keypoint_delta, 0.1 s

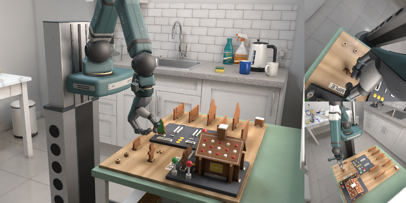R -5 390 946, 49 80 -35, -65 60 47, 10, tips 15 10 113, 19 34 105, 5 37 103. Base. Camera 489, 1 28 96, 100 -2 0

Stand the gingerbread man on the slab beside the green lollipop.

R500508500503497498497503502t500500500i500501500m500500500 B500500500
